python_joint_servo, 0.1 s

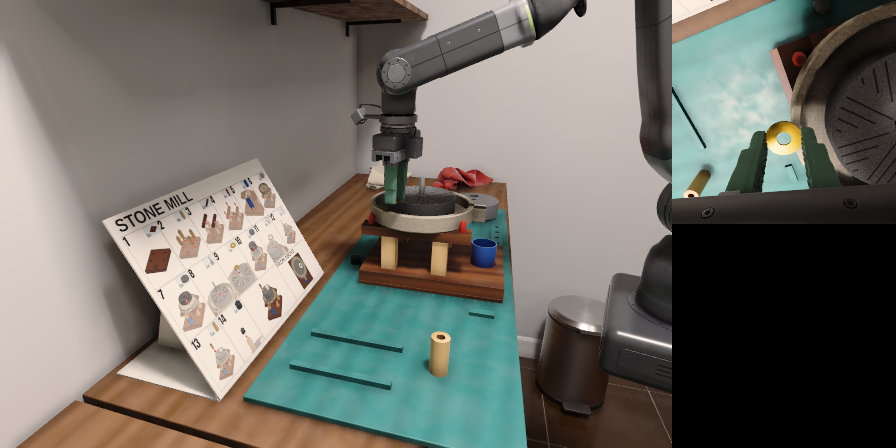R joints -22 32 79 1 69 23, 551 134 1017, 0 1 -100, -1 -100 -1, 29. Torso joints 446. Camera 206 862 1258, 52 -78 -35, -84 -55 -2
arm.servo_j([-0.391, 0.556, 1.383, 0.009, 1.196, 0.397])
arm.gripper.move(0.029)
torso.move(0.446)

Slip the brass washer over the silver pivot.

arm.servo_j([-0.308, 0.505, 1.388, 0.000, 1.245, 0.327])
arm.gripper.move(0.000)
